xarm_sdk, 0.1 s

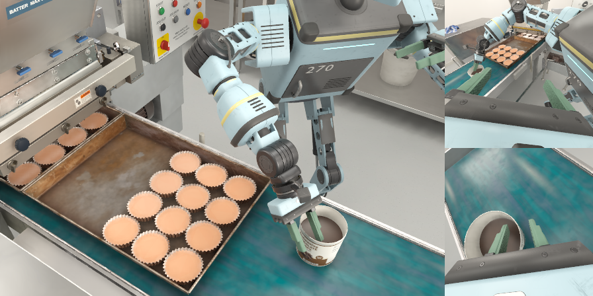R 699 -314 91, 60 26 -76, 34 -94 -5, 42. L 370 59 332, -6 -93 -37, -93 18 -31, 110. Camera 1186 -653 890, -71 18 -68, 23 97 2
right.set_servo_cartesian([698.9, -314.3, 91.2, -176.1, -40.8, 17.5])
right.set_gripper_position(324)
left.set_servo_cartesian([369.9, 59.3, 331.8, -140.0, -61.5, -137.5])
left.set_gripper_position(850)

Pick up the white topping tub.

right.set_servo_cartesian([698.9, -314.4, 91.2, -176.1, -40.8, 17.4])
right.set_gripper_position(28)
